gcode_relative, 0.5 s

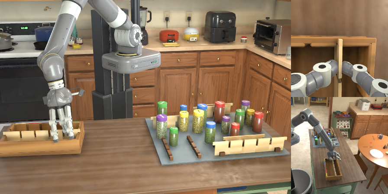R 314 -534 77, 26 4 -97, 76 -62 18, 0, tips 0 -13 175, 30 96 176, 0 10 178, -30 94 176. Base. Camera 1414 -1100 660, -69 63 -35, 67 74 0

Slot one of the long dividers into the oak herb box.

G91 G1 X0.0 Y0.0 Z0.0 A0.0 B0.0 C0.0 S20.2
M100 (thumb) 0.0 -20.4 4.3
M100 (index) 0.0 16.4 -9.1
M100 (middle) 0.0 26.4 6.8
M100 (ring) 0.0 18.9 -9.9
